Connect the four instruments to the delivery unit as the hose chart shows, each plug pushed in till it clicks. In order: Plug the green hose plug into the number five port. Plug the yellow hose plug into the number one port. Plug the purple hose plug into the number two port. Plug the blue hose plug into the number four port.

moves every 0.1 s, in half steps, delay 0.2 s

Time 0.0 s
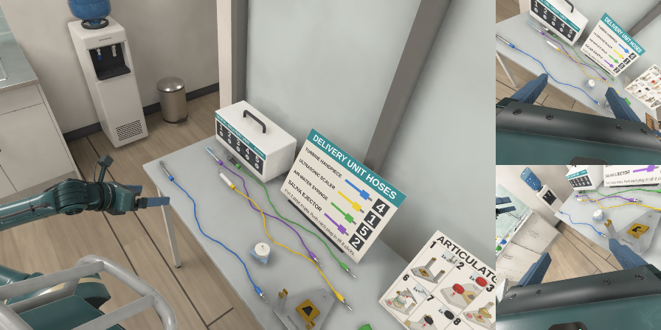C542 R519696323472542586591539511110e528733232 L441669404562555556577472442110e338651346

hold
B501501499
B505505498
B510511496
B516516493
B521520490
B525524489
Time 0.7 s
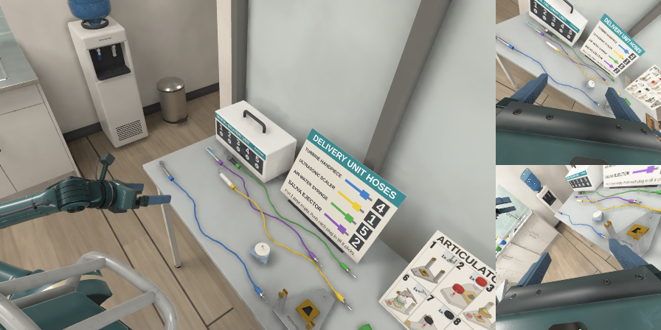C542 R520696326473542587591539510110e528733236 L442669408562555556577472442110e339651353

B528528487
B531532486
B534534485
B536535484
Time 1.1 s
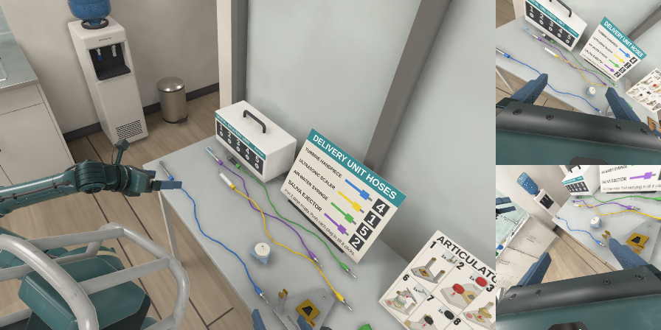C542 R523696339476542588592539507110e528733249 L449669423564555553574472439110e344651374

B537536483
B537536484
B536535484
B534534484
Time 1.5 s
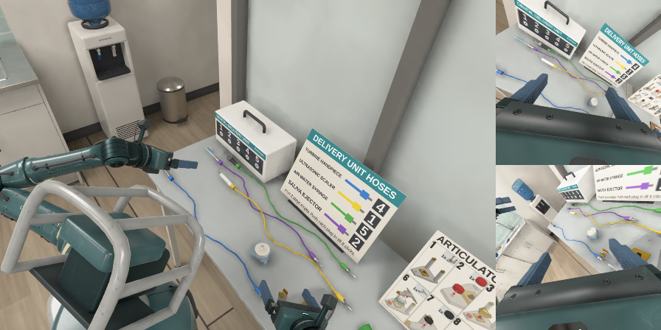C542 R529696357480542589592539502110e529733267 L458669445567555550571472436110e351651400

B532532485
B530530487
B526526489
B522522490
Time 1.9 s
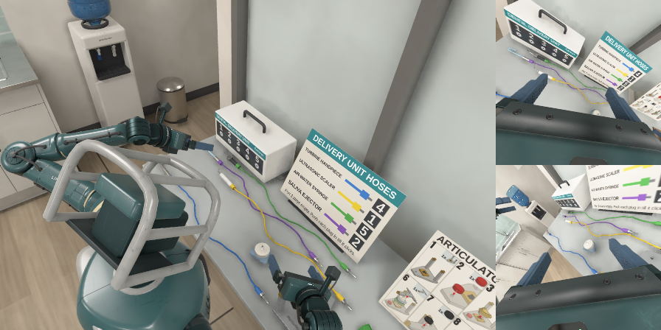C542 R534696373484542589592539498110e531733283 L468669465569555547568472432110e359651424

B518518491
B513513494
B508508497
hold
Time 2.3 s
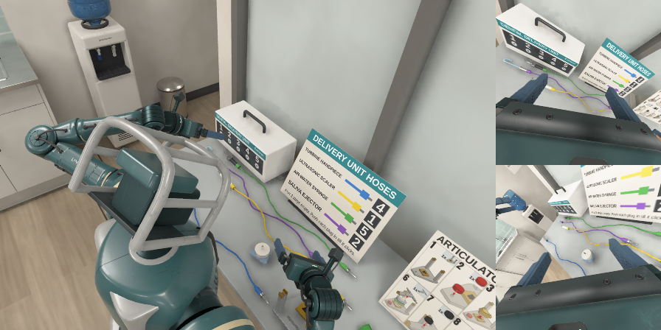C542 R538696383487542590592539495110e532733292 L475669476570555545566472430110e364651437

hold
hold
hold
L505496506500500496500
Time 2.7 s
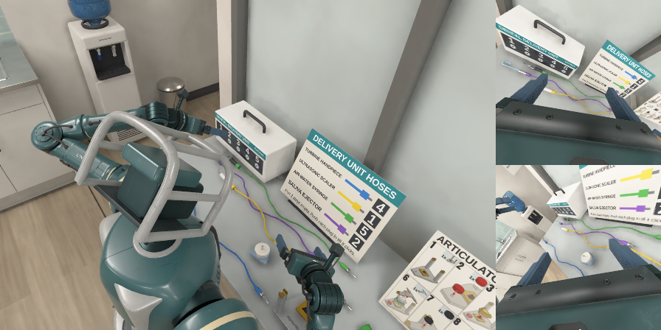C542 R539696385487542590592539495110e532733293 L476669478570555545566472430110e364651438

L513490511501500492500
L522484518503502488500
L529478525502502484500e511518531
L535472531504502478500e516526539
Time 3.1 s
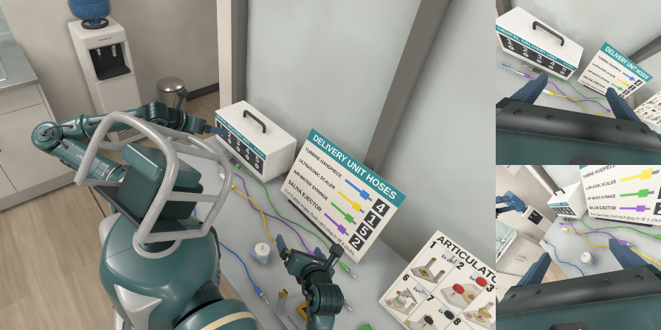C542 R539696385487542590592539495110e532733293 L477668479572553545565471430110e365651439

L544466534503504474500e520522542
L552460537505506471500e525526550
L558458536505506467500e534532555
L566458536505508465500e540532558
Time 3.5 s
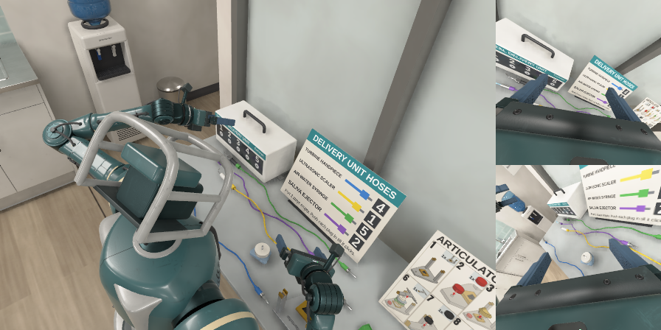C542 R539696385487542590592539495110e532733293 L484662485581540544558462428110e368655447

L574456533505512465500e548530562
L581458524507516465500
L588462513509518465500
L595466503509522467500
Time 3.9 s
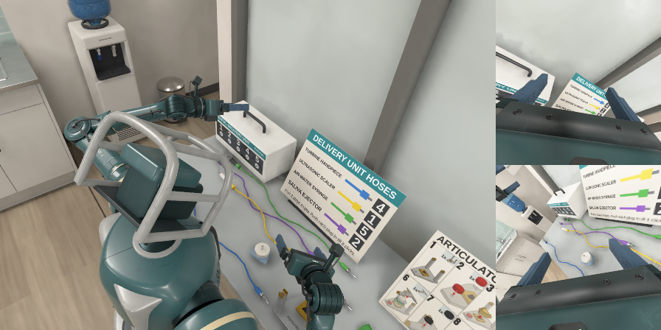C542 R539696385487542590592539495110e532733293 L498652493591517539542452423110e377662460

L603472486509528471500
L609480467512532475500
L613490449514536481500
L616500428517542486500
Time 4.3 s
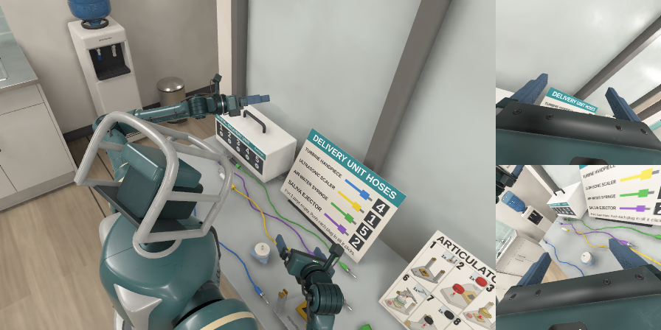C542 R539696385487542590592539495110e532733293 L521645493598490519512449415110e399668476

L614510408519546490500e610492533
L608522393524546496500e609492523
L601544380527548505500e612494515
L590558373529548511500e611488505
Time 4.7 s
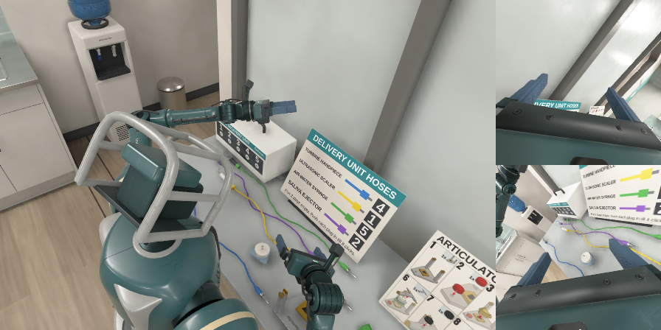C542 R539696385487542590592539495110e532733293 L546646476597480486479461410110e422668483

L579572368534548517500e610486497
L566584375536546521500e605478488
L551594386539542526500e601472480
L539596402541538528500e592472475
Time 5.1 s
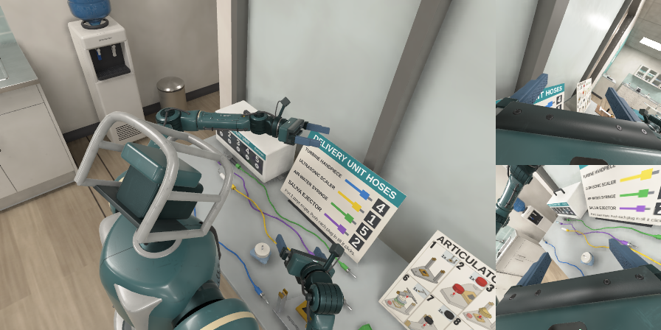C542 R539696385487542590592539495110e532733293 L565659448586496449449478417110e446665482

L530598415543534530500e585470469
L520600434543530530500e579474466
L513592452543524530500e569470463
L509582469543518528500e559474464
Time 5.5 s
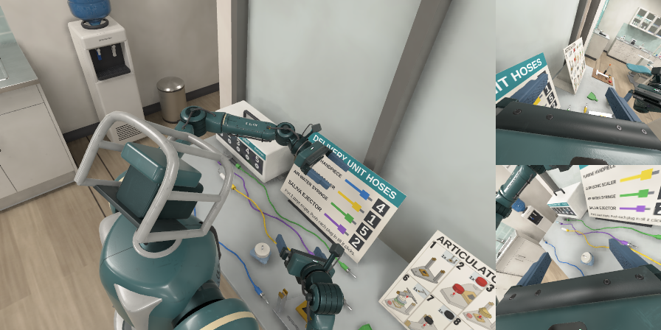C542 R539696385487542590592539495110e532733293 L573681427565531431431489429110e465660476

L506572481541514524500
L505560491536510521500
L504546500534508517500e537478468
L502536504528504515500e529484473
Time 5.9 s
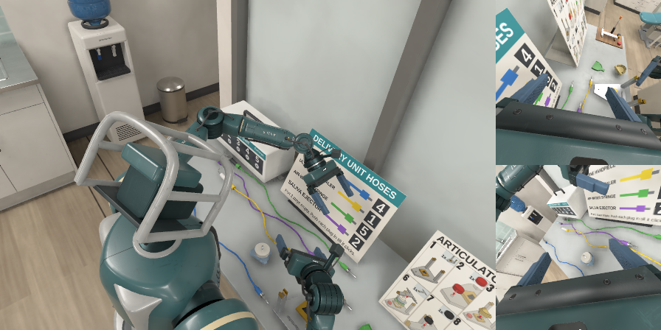C542 R539696385487542590592539495110e532733293 L574699421547562438423495437110e477654468

L501528506521502512500e522490480
L501518506515502507500e515494486
L500510502508502503500e507498493
L500502500504500502500
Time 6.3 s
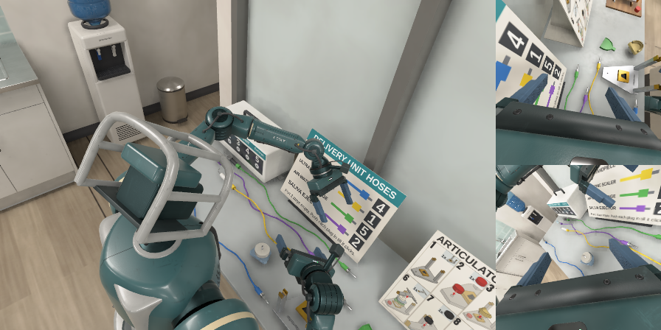C542 R539696385487542590592539495110e532733293 L575706421538578450421499439110e482652463

L500500500
hold
hold
hold
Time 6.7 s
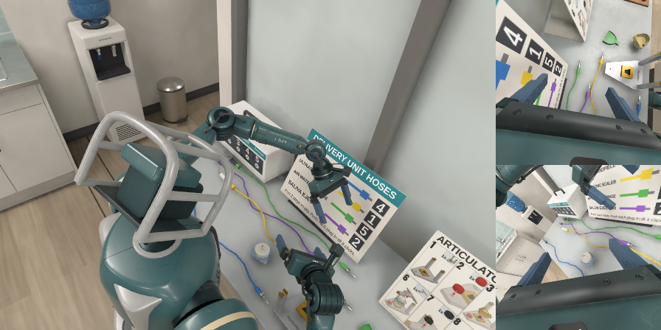C542 R539696385487542590592539495110e532733293 L575707421537579452421500439110e482652463

R504500476 L502516496500500500460
R507500449 L505532493500500500460
R508502423 L507540489500500500460
R511502406e459500428 L505540491500500500460
R508502399500500500500e447502433 L505540491500500500460
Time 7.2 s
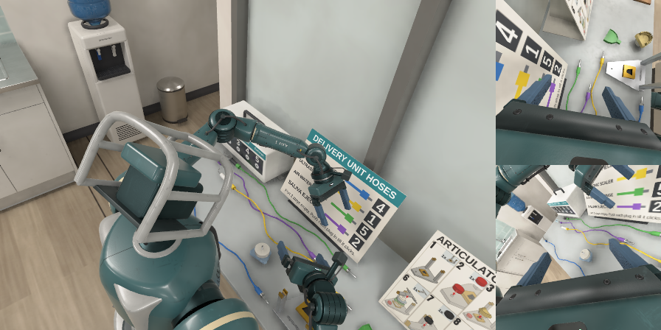C542 R540696375487542590592539495110e528733284 L576712420537579452421500439088e484655462

R504502397e440502442 L505540491500500500461
R494502396e431504451 L505542489
R484502395500500502500e428506463 L505540491500502498500
R478502402e433508474 L505540491
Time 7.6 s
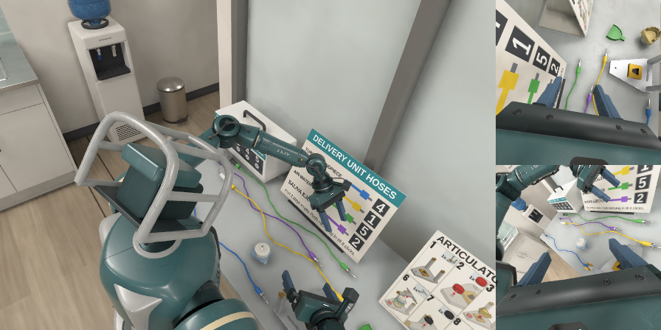C542 R540696353487542590592539495110e515733271 L577721418537580452421500439052e486659461

R479502412e442504480 L507538491
R487502431e453494474 L505536491
R493502450e465484467 L505532493
R497502474e482488476 L504520496
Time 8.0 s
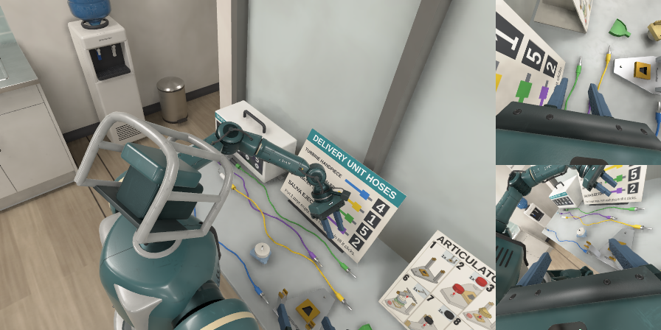C542 R536696336487541590592539495110e504735267 L578729416537579451420500440040e488663460

Re495494490
hold
R500500500
L500502498
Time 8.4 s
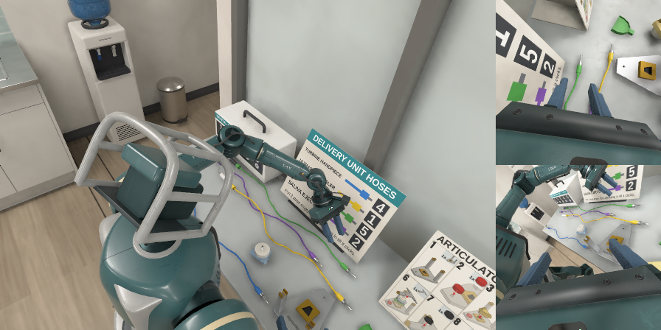C542 R536696331487541590592539495110e499732262 L579732416537579451420500440040e489666459

L507516489
L516532478
L525548465
L530558459502498500500
L528558459
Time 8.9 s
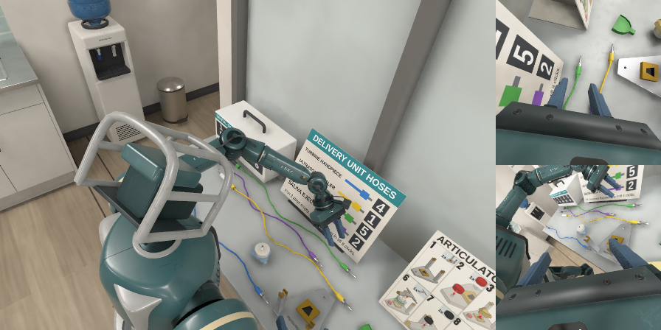C542 R536696331487541590592539495110e499732262 L581737412537579451420500440040e493670455

L523548468
L518540474
L514534481
L511530485
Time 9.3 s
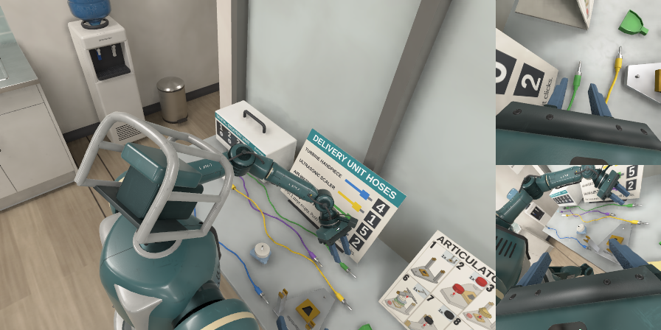C542 R536696331487542590592539495110e499732262 L586749404537580452421500439040e499679446

L509526489
L506516495
hold
L500500500
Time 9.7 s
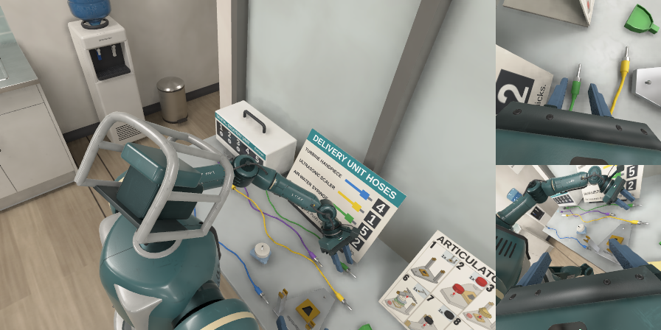C542 R536696331487542590592539495110e499732262 L588755402537580452421500439040e500683442

L500500500500500500460
hold
hold
hold
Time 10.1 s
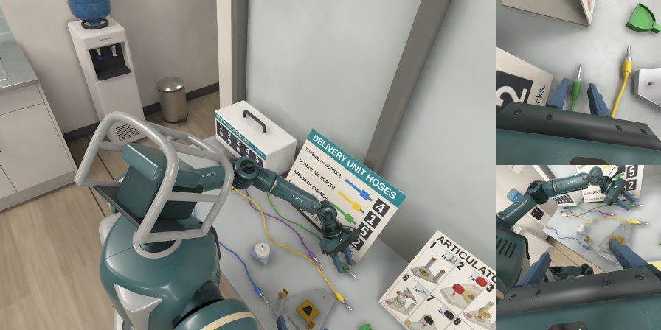C542 R536696331487541590592539495110e499732262 L588755401537580452421500439028e500683441

hold
hold
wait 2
L494476503
L489450507500498500500
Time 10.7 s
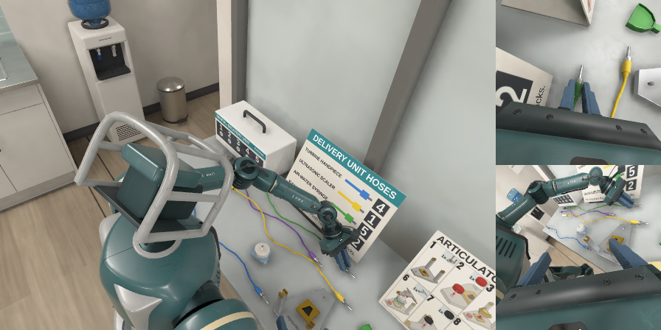C542 R536696331487541590592539495110e499732262 L588755401537580452421500439014e500683441

L478434518500488498500
Re500500500 L462428526498480498500e466408560
L451422533496474498500
L443416538496472498500
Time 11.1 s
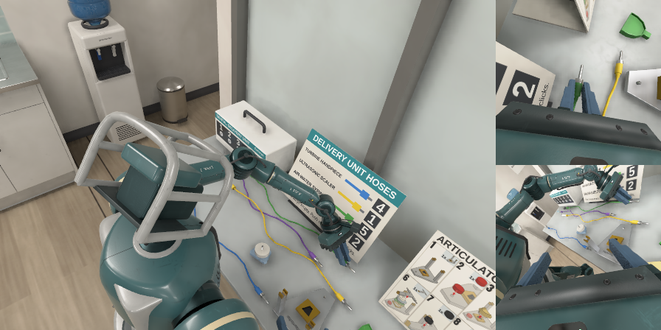C542 R536696331487541590592539495110e499732262 L585744404541579455425501434014e496669451

L442416540498474498500
L442416542498474498500
L440422548498472500500
L437426552498472500500
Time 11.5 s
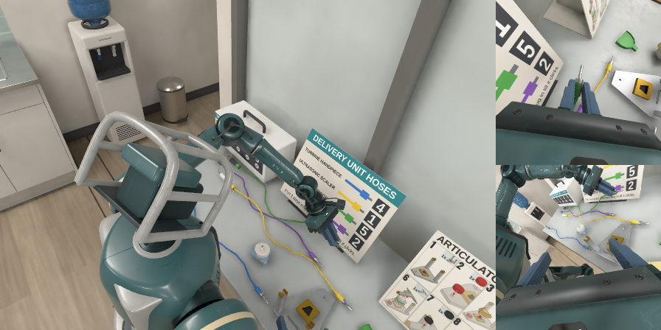C542 R536696331487541590592539496110e499732263 L575729411550578462438501422014e487650458

L434434561498470498500
L432442565498470498500
L436456563498472500500
L442468560498472500500
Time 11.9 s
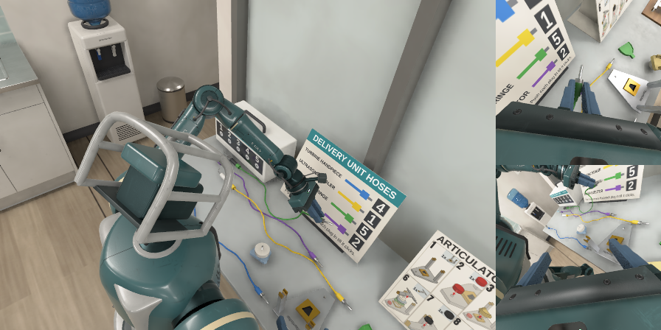C542 R536696331487541590592539496110e499732263 L561713422558577472456500410014e471628459

L442478562498470500500
L439482570500466502500
L435490579500462502500
L434498583500462500500e405554552
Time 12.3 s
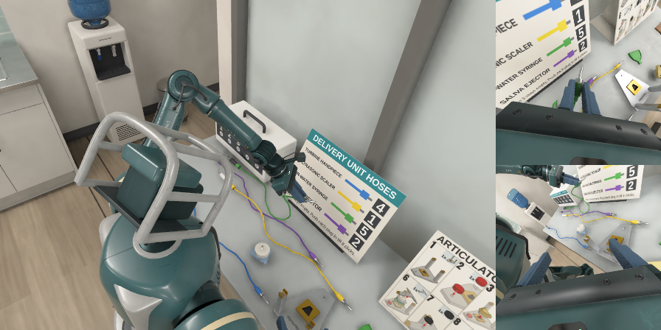C542 R536696331487541590592539496110e499732262 L548705435563576484477499403014e453621463

L432506587500462500500e403574552
L432512589500464502500e404588546
L436518585500464502500e411596537
L440522580500464500500e424594524
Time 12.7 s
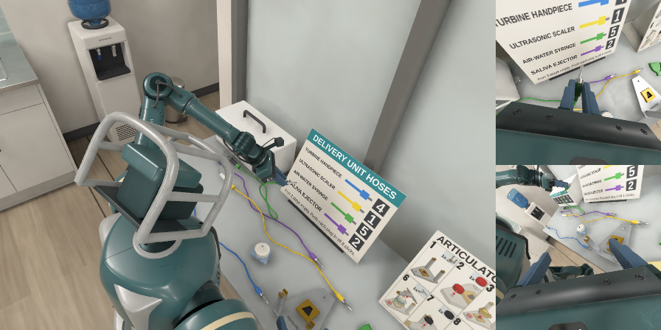C542 R536696331487541590592539496110e499732262 L532704456565576505508500400014e427637477

L447524576500464500500e441582512
L453528569500462502500e456568506
L454534565500466502500e462562502
L454542563498474502500e459554496
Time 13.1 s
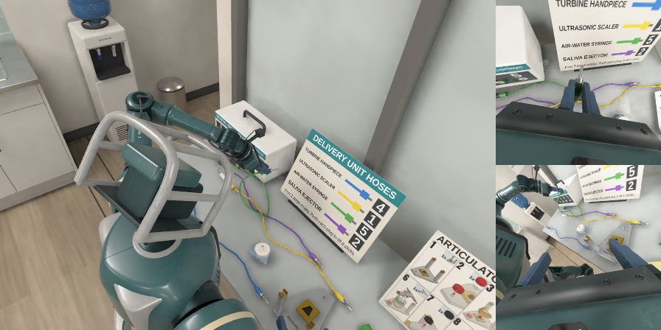C542 R536696331487541590592539495110e499732262 L519709473561577522535499406014e414656480

L448554563498478502500e455554492
L446566560498484502500
L449576557498486504500
L461578552498488504500
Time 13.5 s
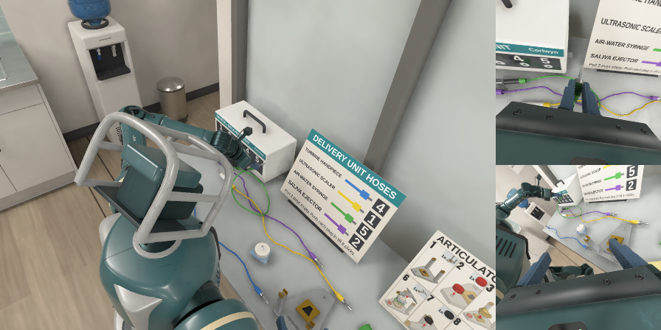C542 R536696331487541590592539495110e499732263 L508719488554578533553500415014e404667478

L474570543498488504500
L485552530498492502500
L494530517498496502500
L497512506
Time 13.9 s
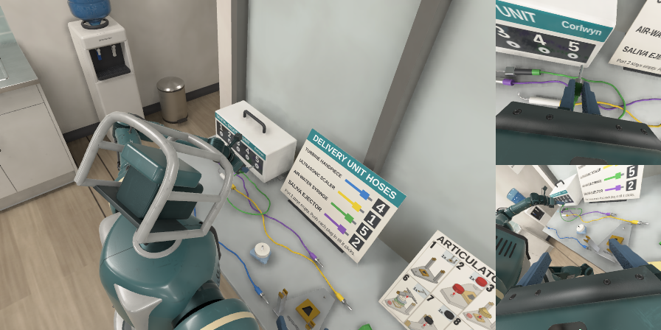C542 R536696331487541590592539495110e499732263 L501734498548580536560500420014e403669478

hold
hold
hold
hold
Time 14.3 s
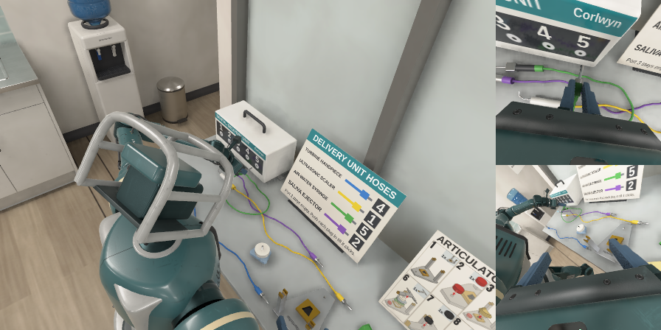C542 R536696331487541590592539495110e499732263 L500737499547580536561500421014e403669478

hold
L502498502
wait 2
L502502502
L507508511500496500500
L512516521500494500500
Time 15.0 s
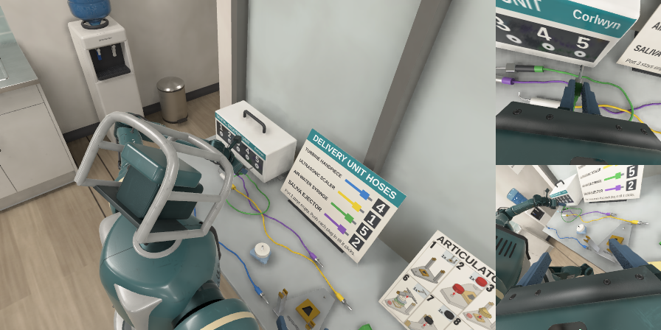C542 R536696331487541590592539495110e499732263 L500737500548580536561500421014e403669478

L516516523
L516510519502498500500
L514504515
L515500513500498500500
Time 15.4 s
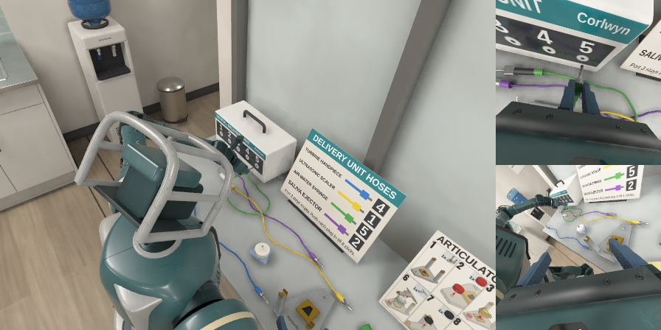C542 R536696331487541590592539495110e499732263 L503739503547580537563500422014e408668480

L516500515
L517500514
L516500515
L518498516
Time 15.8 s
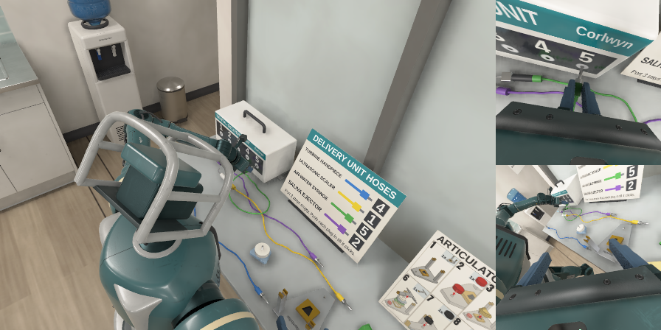C542 R536696331487541590592539495110e499732263 L507740507546580538564500423014e413667481

L522496522
L524498522
L524496524
L529496527
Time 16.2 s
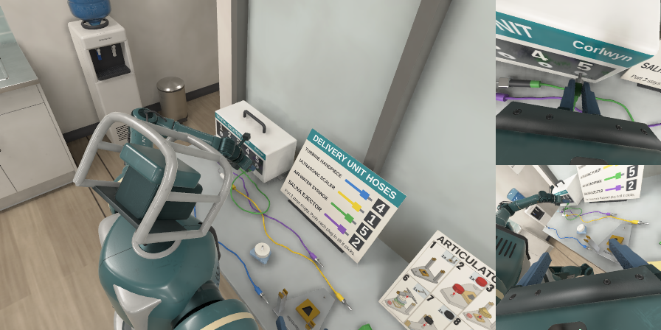C542 R535696331487541590592539496110e499732263 L509740508545581537564500423014e416667482

L527498526
L514498515
hold
hold
